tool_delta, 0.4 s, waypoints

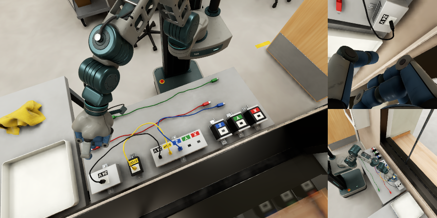R -256 497 65, -34 74 -57, 10 -58 -81, 23, tips 0 -22 157, -17 0 122, 0 20 157, 23 0 93. Base. Camera 717, -4 92 38, 100 4 0

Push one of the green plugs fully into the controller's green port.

R494472470506489572500t500500500i493500485m500500500r501500505
